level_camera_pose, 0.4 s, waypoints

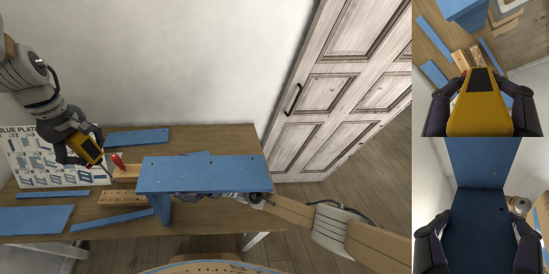R -70 427 233, -83 -55 -4, 4 0 -100, 103, tips 0 -61 146, 0 58 147. L -308 364 263, 2 100 0, -34 0 -94, 35, tips 0 26 145, 0 -25 146. Base. Camera 754, 0 75 66, 100 0 0
R482607308417445496504500400103t500500500i500500500 L423591316502600500466500406035t500500500i500500500 B500500500

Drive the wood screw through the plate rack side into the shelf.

R482606308417445496504501400088t500546496i500434483 L438562316501600499427501432020t500463482i500551466
